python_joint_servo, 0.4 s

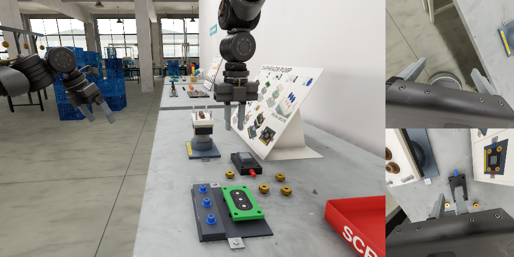R joints 81 26 -114 75 -61 -1 101, 569 -259 114, 1 0 -100, 64 -77 0, 24. L joints -6 2 -16 121 0 -90 16, 426 157 111, 40 -11 -91, -3 -99 11, 110. Torso joints 913. Base. Camera -7 -512 298, 79 54 -29, 56 -83 -2
right.servo_j([1.419, 0.449, -1.992, 1.312, -1.060, -0.016, 1.767])
right.gripper.move(0.024)
left.servo_j([-0.104, 0.036, -0.286, 2.113, 0.003, -1.570, 0.283])
left.gripper.move(0.110)
torso.move(0.913)
base.move(0.000, 0.000, 0.000)

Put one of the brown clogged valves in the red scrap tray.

right.servo_j([1.507, 0.296, -1.949, 1.319, -1.169, 0.036, 1.921])
left.servo_j([-0.103, 0.033, -0.283, 2.116, 0.004, -1.575, 0.279])
torso.move(0.912)
